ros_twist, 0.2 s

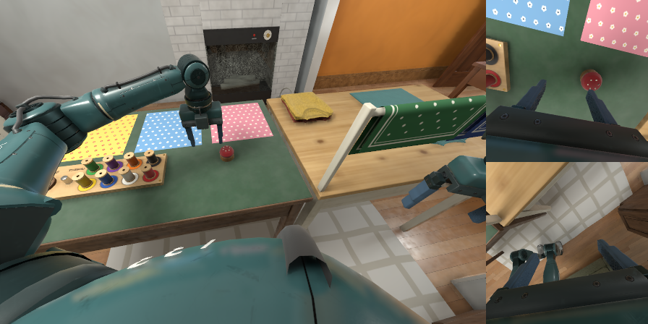R 369 -326 917, 0 0 -100, 0 -100 0, 110. L 485 242 872, -1 0 -100, 42 -91 -1, 76. Base. Head 15 48. Camera 105 20 1241, 65 17 -74, 26 -97 0

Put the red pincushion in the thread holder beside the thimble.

right_twist: {linear: {x: 0.000, y: 0.000, z: 0.000}, angular: {x: 0.00, y: 0.00, z: 0.00}}
right_gripper: {position: 0.110}
left_twist: {linear: {x: 0.087, y: -0.155, z: -0.061}, angular: {x: 0.02, y: -0.02, z: 0.00}}
left_gripper: {position: 0.073}
cmd_vel: {linear: {x: 0.000, y: 0.000}, angular: {z: 0.00}}
head: {pan: 0.00, tilt: 0.00}
